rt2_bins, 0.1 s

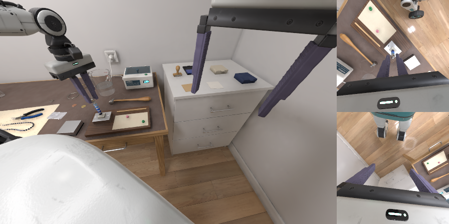R 369 51 309, 0 0 -100, 0 100 0, 128. L 282 542 155, -1 0 -100, -99 -14 1, 22. Camera 138 45 450, 60 40 -69, 55 -83 0

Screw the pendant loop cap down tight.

0 128 128 128 128 128 128 0 128 128 128 128 128 128 255
